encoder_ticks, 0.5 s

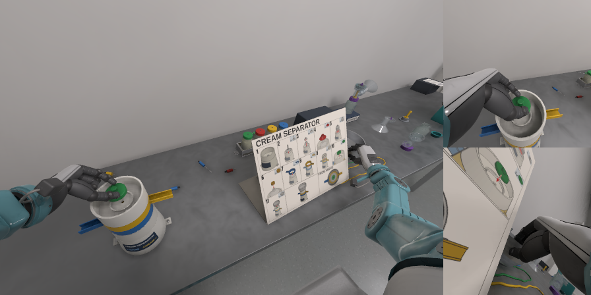R joints 21 35 61 34 105 -39 -111, 424 -765 57, 64 -37 -68, 59 -33 74, 1, tips 15 40 124, 21 57 125, 5 55 125. L joints 55 54 -55 134 40 -68 96, 459 115 247, 11 -59 -80, -98 -18 0, 16, tips 15 -26 124, 15 -69 126, 7 -45 63. Torso joints 344. Base. Head -23 43. Camera 133 -32 605, 68 -28 -68, -38 -92 0
2291,2448,2741,2440,3245,1608,780,1,15,40,124,21,57,125,5,55,125,2679,2657,1418,3568,2499,1275,3137,16,15,-26,124,15,-69,126,7,-45,63,344,0,0,2048,1791,2535

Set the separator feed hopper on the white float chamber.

2290,2446,2743,2444,3248,1607,779,0,17,55,118,20,49,122,5,49,122,2621,2657,1399,3547,2432,1323,3138,1,16,-39,121,17,-56,122,7,-45,62,344,0,0,2048,1793,2535
